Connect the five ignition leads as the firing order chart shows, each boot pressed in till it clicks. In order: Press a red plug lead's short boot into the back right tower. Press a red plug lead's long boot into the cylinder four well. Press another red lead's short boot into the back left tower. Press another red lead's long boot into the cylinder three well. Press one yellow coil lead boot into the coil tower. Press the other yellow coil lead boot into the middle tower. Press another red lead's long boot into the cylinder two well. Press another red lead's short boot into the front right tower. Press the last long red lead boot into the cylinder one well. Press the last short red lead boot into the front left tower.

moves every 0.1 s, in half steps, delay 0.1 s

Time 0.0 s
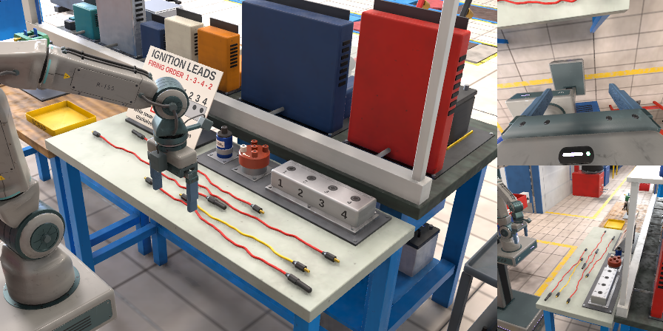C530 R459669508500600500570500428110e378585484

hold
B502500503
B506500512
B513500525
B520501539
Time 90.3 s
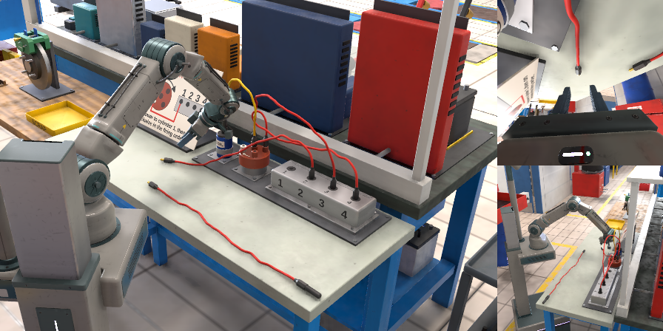C530 R443727680433572518476502403037e444626613

R486546510499504502500
R494522501
hold
R501500498500500500500
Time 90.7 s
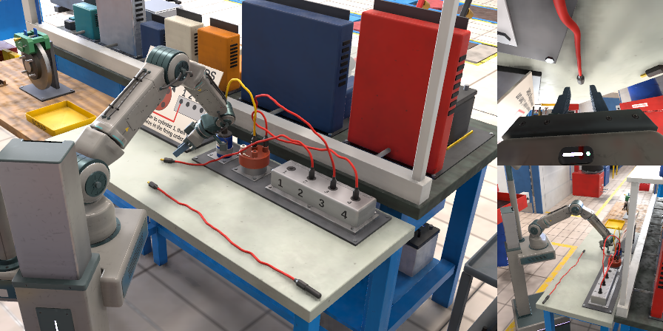C530 R440735682432570519473500404037e446633617

hold
hold
R500500500
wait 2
R494506501
R488512504
R477522506
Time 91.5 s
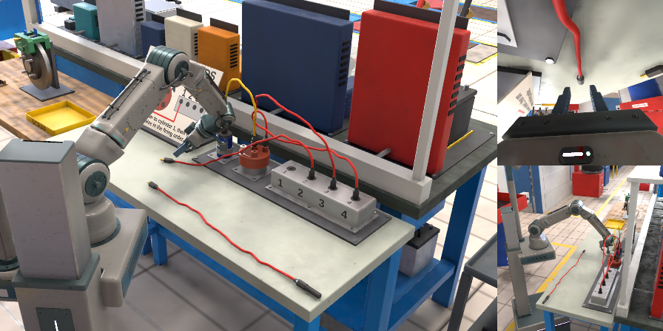C530 R440735682432570519473500404037e446633617

R471532507500502500500
R467536509
R469534510
R473526508
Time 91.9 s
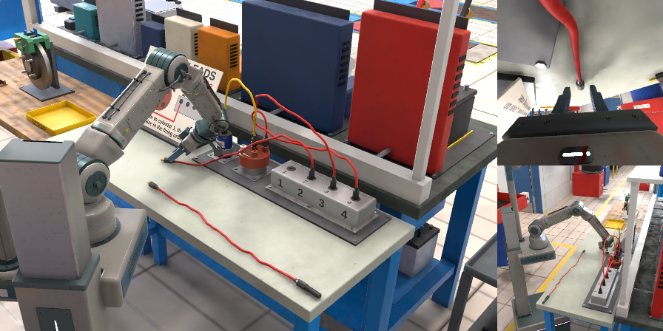C530 R434741684432570520472500404037e445635619

R482518505
R492508502
hold
R500502500500500500464
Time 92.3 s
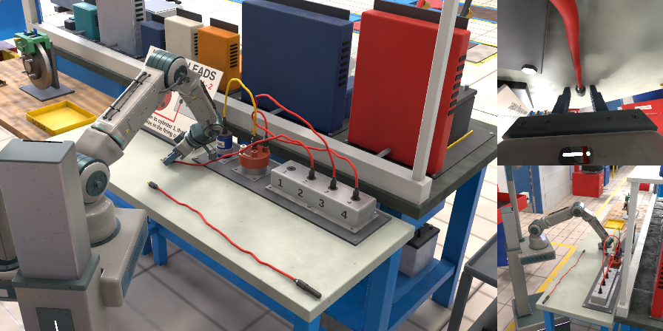C530 R430745685432570520472500404037e444637621

hold
R499502504
hold
hold
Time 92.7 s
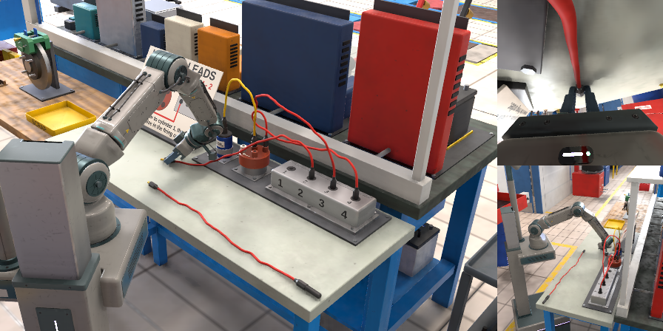C530 R430745685432570520472500404017e444637621

hold
R500486500
R504468498501500498500
R522448489506492492500
R540440477512484482500
